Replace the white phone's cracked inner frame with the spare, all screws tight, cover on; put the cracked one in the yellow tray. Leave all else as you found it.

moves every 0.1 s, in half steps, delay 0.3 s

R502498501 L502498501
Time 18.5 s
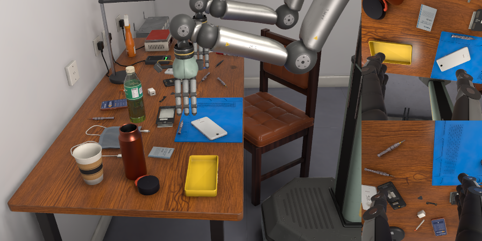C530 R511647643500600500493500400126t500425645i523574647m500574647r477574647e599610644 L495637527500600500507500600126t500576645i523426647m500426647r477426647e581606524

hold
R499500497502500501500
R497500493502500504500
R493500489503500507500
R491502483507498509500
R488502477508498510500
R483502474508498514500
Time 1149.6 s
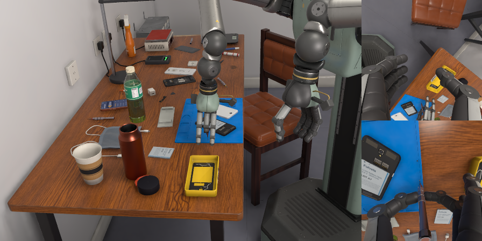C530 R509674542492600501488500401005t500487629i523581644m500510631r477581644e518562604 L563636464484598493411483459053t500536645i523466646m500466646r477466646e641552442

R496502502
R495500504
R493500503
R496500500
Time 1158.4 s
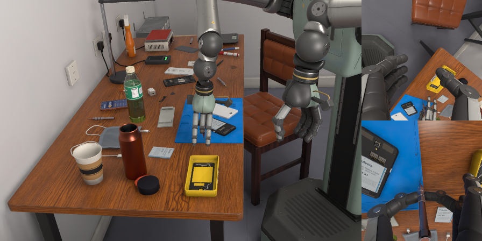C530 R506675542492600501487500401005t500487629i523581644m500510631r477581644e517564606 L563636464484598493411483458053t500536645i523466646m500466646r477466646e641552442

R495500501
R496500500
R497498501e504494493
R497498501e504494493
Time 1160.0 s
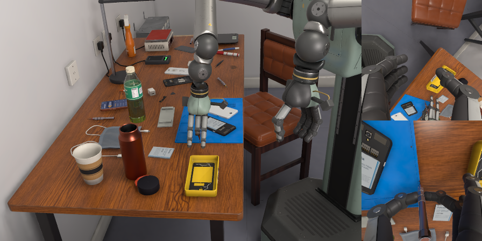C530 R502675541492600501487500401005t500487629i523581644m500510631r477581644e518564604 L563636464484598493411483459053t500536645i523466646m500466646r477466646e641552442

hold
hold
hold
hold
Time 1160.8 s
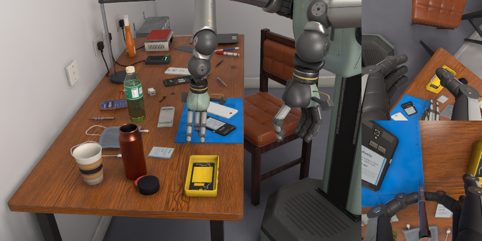C530 R502673544492600501487500401005t500487629i523581644m500510631r477581644e518563607 L563636464484598493411483458053t500536645i523466646m500466646r477466646e641552442

hold
hold
hold
hold
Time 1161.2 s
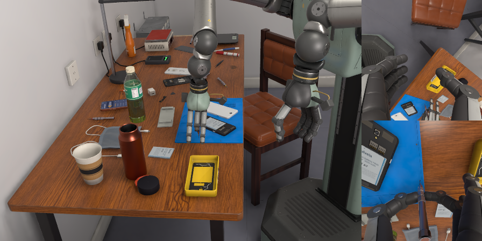C530 R502673544492600501487500401005t500487629i523581644m500510631r477581644e518563607 L563636464484598493411483459053t500536645i523466646m500466646r477466646e641552442

hold
hold
hold
hold
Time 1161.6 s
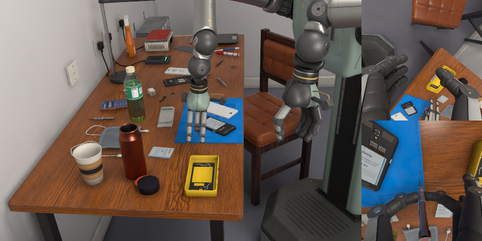C530 R502673544492600501487500401005t500487629i523581644m500510631r477581644e518563607 L563636464484598493411483459053t500536645i523466646m500466646r477466646e641552442

hold
hold
hold
hold
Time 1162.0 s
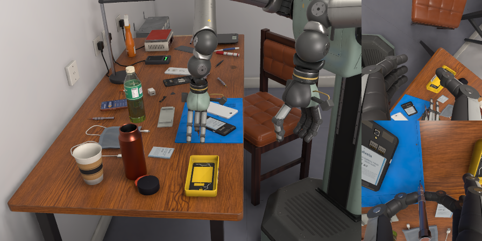C530 R502673544492600501487500401005t500487629i523581644m500510631r477581644e518563607 L563636464484598493411483459053t500536645i523466646m500466646r477466646e641552442

hold
hold
hold
hold
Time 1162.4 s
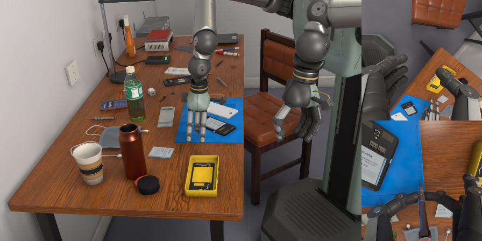C530 R502673544492600501487500401005t500487629i523581644m500510631r477581644e518563607 L563636464484598493411483459053t500536645i523466646m500466646r477466646e641552442

hold
hold
hold
hold
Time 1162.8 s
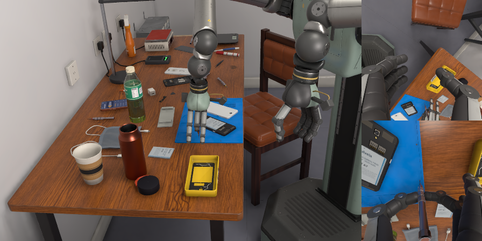C530 R502673544492600501487500401005t500487629i523581644m500510631r477581644e518563607 L563636464484598493411483459053t500536645i523466646m500466646r477466646e641552442

hold
hold
hold
hold
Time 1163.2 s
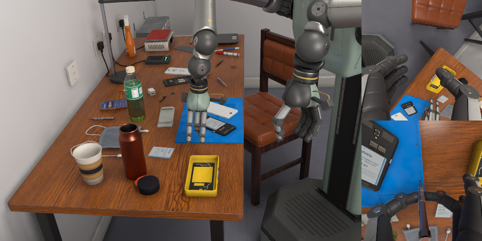C530 R502673544492600501487500401005t500487629i523581644m500510631r477581644e518563607 L563636464484598493411483459053t500536645i523466646m500466646r477466646e641552442

hold
hold
hold
hold
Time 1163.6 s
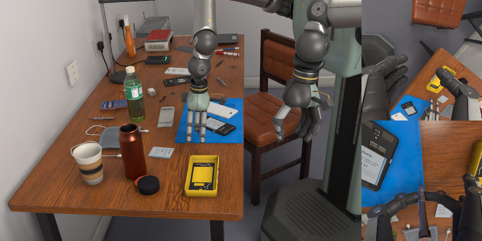C530 R502673544492600501487500401005t500487629i523581644m500510631r477581644e518563607 L563636464484598493411483459053t500536645i523466646m500466646r477466646e641552442

R502502508
R502508513
R500508512
R500506507
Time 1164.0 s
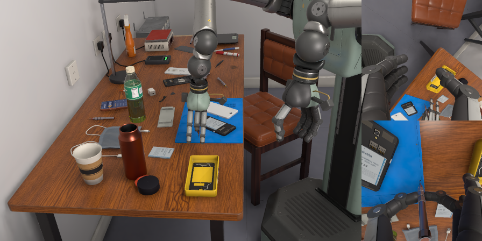C530 R502673544492600501487500401005t500487629i523581644m500510631r477581644e517563607 L563636464484598493411483459053t500536645i523466646m500466646r477466646e641552442

R501504503
R501504498
hold
R502502497
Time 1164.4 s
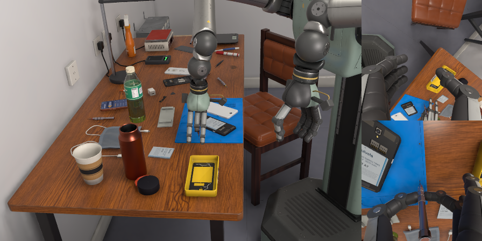C530 R502675545492600501487500401005t500487629i523581644m500510631r477581644e517564608 L563636464484598493411483459053t500536645i523466646m500466646r477466646e641552442

R500502496
R499502497
R499498497499500502500
R501498498
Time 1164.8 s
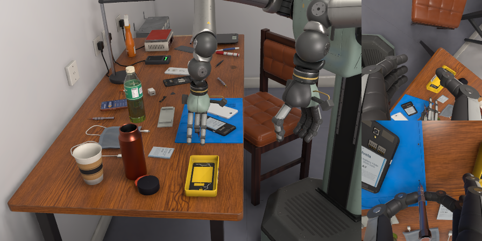C530 R502675544492600501487500401005t500487629i523581644m500510631r477581644e517564607 L563636464484598493411483459053t500536645i523466646m500466646r477466646e641552442

hold
R502498501
hold
hold
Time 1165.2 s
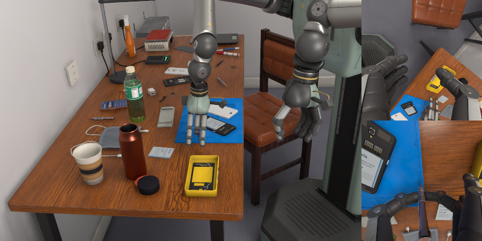C530 R502676543491600501487500401005t500487629i523581644m500510631r477581644e517565606 L563636464484598493411483459053t500536645i523466646m500466646r477466646e641552442

hold
hold
hold
hold
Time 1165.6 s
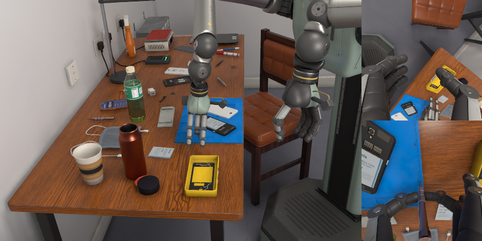C530 R502676543491600501487500401005t500487629i523581644m500510631r477581644e517565606 L563636464484598493411483459053t500536645i523466646m500466646r477466646e641552442

R500498500
hold
R501498498
R499498497
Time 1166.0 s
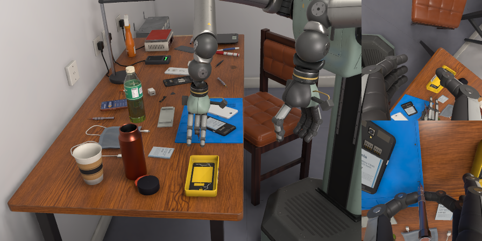C530 R502676543491600501487500401005t500487629i523581644m500510631r477581644e517565606 L563636464484598493411483459053t500536645i523466646m500466646r477466646e641552442

R499498497
R501500498
R502498497
hold
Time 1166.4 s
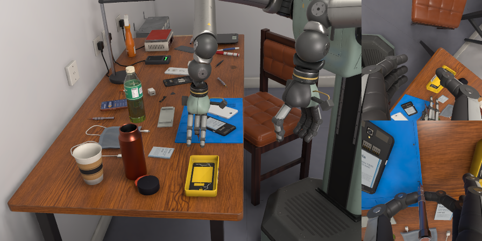C530 R501676542492600501487500401005t500487629i523581644m500510631r477581644e517565605 L563636464484598493411483458053t500536645i523466646m500466646r477466646e641552442

R499496497
R499494497
R500488500
R501484503
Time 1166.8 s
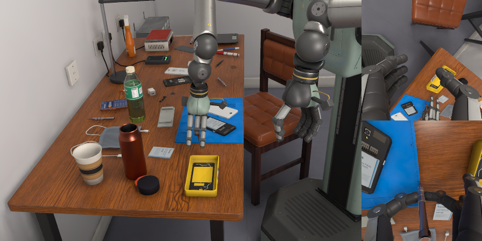C530 R501675541491600501487500401005t500487629i523581644m500510631r477581644e517565604 L563636464484598493411483459053t500536645i523466646m500466646r477466646e641552442

hold
hold
hold
hold
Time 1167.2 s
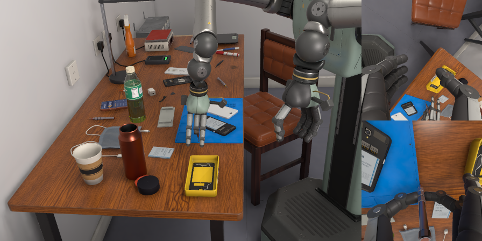C530 R501673541491600501487500401005t500487629i523581644m500510631r477581644e518564604 L563636464484598493411483459053t500536645i523466646m500466646r477466646e641552442

hold
R502498501
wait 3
R503498514488464505500e494488538
R507498523474430508500e483494592
R508498530468416511500e477514621
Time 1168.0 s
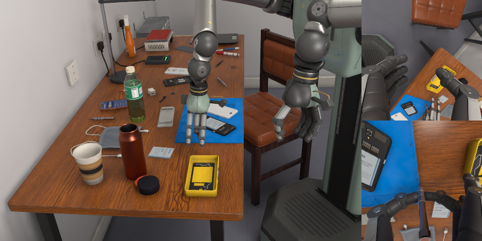C530 R501673541491600501487500401005t500487629i523581644m500510631r477581644e518564604 L563636464484598493411483459053t500536645i523466646m500466646r477466646e641552442

R506502529469416517500e478542631
R505504526471418522500e485560631
R506506525470420527500e498560625
R507506523472422532500e509558615
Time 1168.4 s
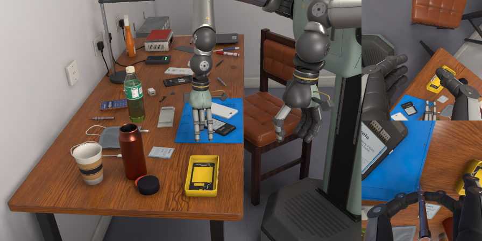C530 R502673545489596475543482412005t500487629i523581644m500510631r477581644e514566628 L563635465484598493411483459053t500536645i523466646m500466646r477466646e641552442

R507508523471422537500e517558605
R504508521471424541500e523562595
R502510520474432543500e525554580
R503506514483458529500
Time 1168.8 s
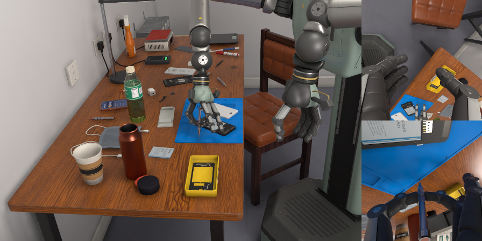C530 R504675549490586449588484456005t500487629i523581644m500510631r477581644e516579653 L563635465484598493411483458053t500536645i523466646m500466646r477466646e641552442

R503502507
hold
hold
hold
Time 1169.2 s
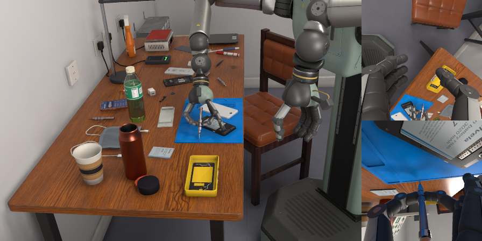C530 R504676552492577436599500487005t500487629i523581644m500510631r477581644e520586665 L563635465484598493411483459053t500536645i523466646m500466646r477466646e641552442

hold
R500502500
R499504502502498501500
R499504502
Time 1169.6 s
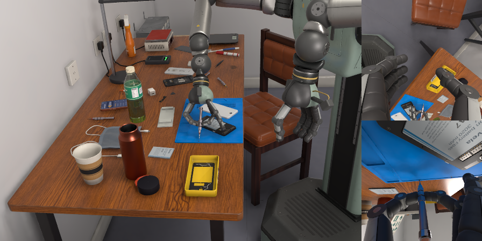C530 R504676552492577436599500487005t500487629i523581644m500510631r477581644e520586665 L563635465484598493411483459053t500536645i523466646m500466646r477466646e641552442

R502502501
R503502499
hold
hold
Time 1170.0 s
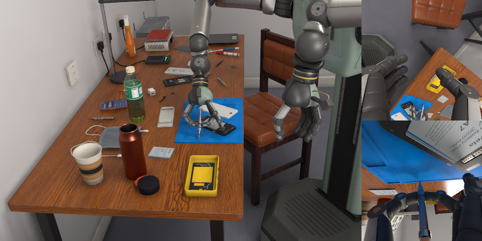C530 R503678552492577437599501488005t500487629i523581644m500510631r477581644e519586664 L563636465484598493411483459053t500536645i523466646m500466646r477466646e641552442

hold
hold
hold
R502496501
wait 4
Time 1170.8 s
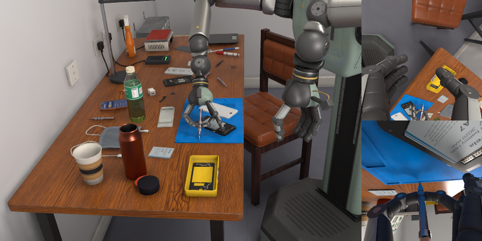C530 R503677552492577437599501488005t500487629i523581644m500510631r477581644e519586664 L563636465484598493411483459053t500536645i523466646m500466646r477466646e641552442

R500500500
R501500498
hold
R501498498
R501498498
R501498498
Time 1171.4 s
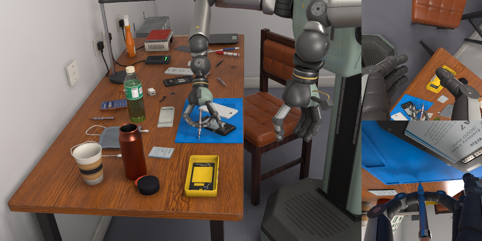C530 R503678552492577437599500488005t500487629i523581644m500510631r477581644e519586664 L563636465484598493411483459053t500536645i523466646m500466646r477466646e641552442

hold
hold
hold
hold
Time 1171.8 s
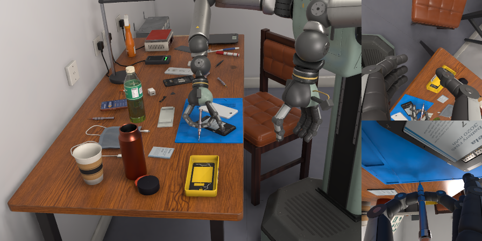C530 R503678551492577437599500488005t500487629i523581644m500510631r477581644e519586663 L563636465484598493411483459053t500536645i523466646m500466646r477466646e641552442

hold
hold
hold
hold
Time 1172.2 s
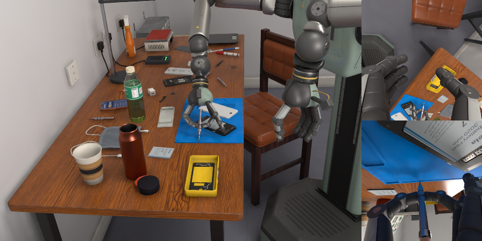C530 R503678551492577437599501488005t500487629i523581644m500510631r477581644e519586663 L563635465484598493411483459053t500536645i523466646m500466646r477466646e641552442

R502496501
R502494501
R502492501
R502492501
R501488498505500499500
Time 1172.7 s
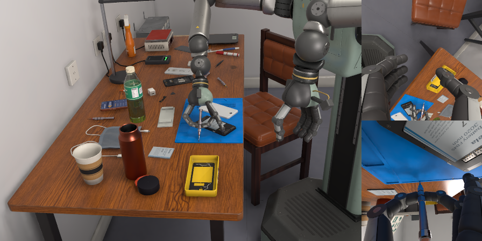C530 R503677551492577437599501488005t500487629i523581644m500510631r477581644e519586663 L563636465484598493411483459053t500536645i523466646m500466646r477466646e641552442

R500482484534500494500
R496476472562500493500e459434346
R494472464575500496500e465452312
R498478464573500494500e486470296
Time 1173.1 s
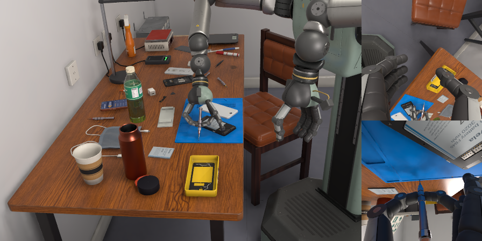C530 R503676551493580440599500488005t500487629i523581644m500510631r477581644e517582657 L563635465484598493411483459053t500536645i523466646m500466646r477466646e641552442

R503484476554502495500e502480340
R503488490524502498500
hold
hold
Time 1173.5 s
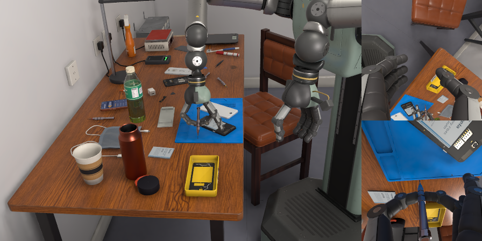C530 R502671544499599490599500488005t500487629i523581644m500510631r477581644e512574621 L563636464484599493411483458053t500536645i523466646m500466646r477466646e641552442

hold
hold
hold
R502500501
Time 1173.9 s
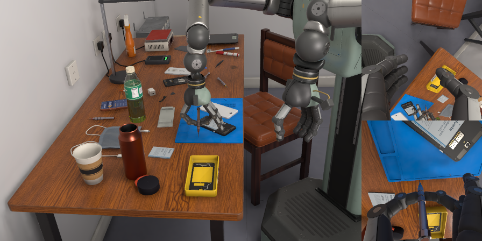C530 R503671544499600492599500488005t500487629i523581644m500510631r477581644e513573619 L563635465484598493411483459053t500536645i523466646m500466646r477466646e641552442

R502500501
Rt500522482m500467469
hold
hold
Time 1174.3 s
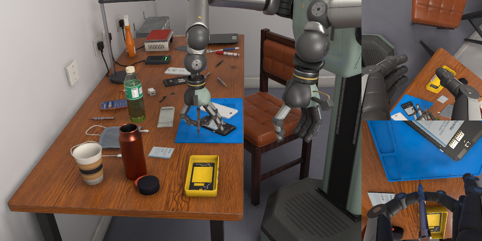C530 R503671544499600492599500488005t500487629i523581644m500510631r477581644e513574618 L563636464484598493411483458053t500536645i523466646m500466646r477466646e641552442

hold
R511496513500454500500
R521494527501406498500
R525494533501390498500
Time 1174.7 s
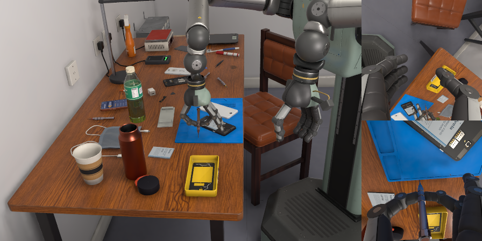C530 R503671544499600492599500488005t500487629i523581644m500510631r477581644e513574618 L563636464484598493411483458053t500536645i523466646m500466646r477466646e641552442

R524494530498390499500e507470509
R524494530498388499500
R522494529500390500500
R522494529501390498500
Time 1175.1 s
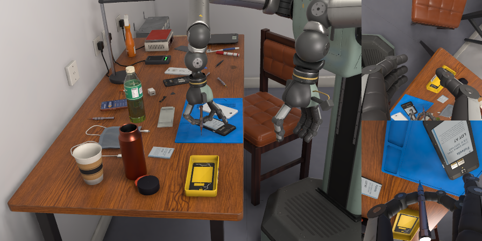C530 R507671549504600494586500551005t500487629i523581644m500510631r477581644e514569621 L563636465484598493411483459053t500536645i523466646m500466646r477466646e641552442

R521494527501390498500e512468488
R521494527498390499500e514464488
R523494528498390499500e508480495
R533498538501388498500e501492505
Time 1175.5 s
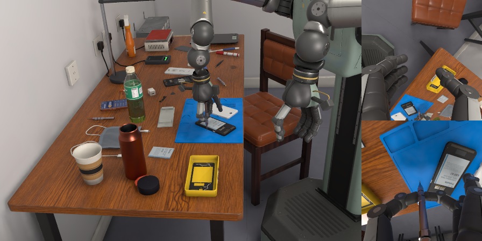C530 R512670556508600500510499600005t500487629i523581644m500510631r477581644e516562621 L563636465484598493411483458053t500536645i523466646m500466646r477466646e641552442

R544506547501388498500e502494513
R548508549498390499500e499502521
R548508549498390499500e500498519
R538510539501388498500
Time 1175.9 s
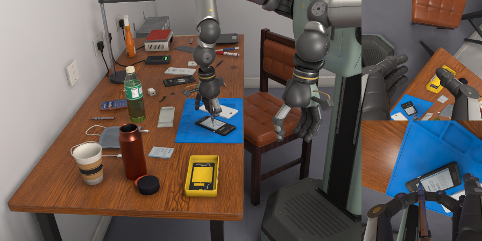C530 R519670563506600506433499574005t500487629i523581644m500510631r477581644e517558622 L563636464484598493411483459053t500536645i523466646m500466646r477466646e641552442

R523510523501396498500
R513506510501434498500
hold
hold
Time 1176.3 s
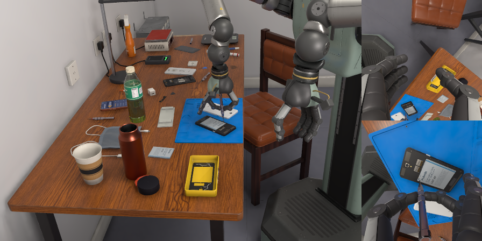C530 R526672571501600509401500510005t500487629i523581644m500510631r477581644e518556624 L563635465484598493411483459053t500536645i523466646m500466646r477466646e641552442

hold
hold
hold
R501498503
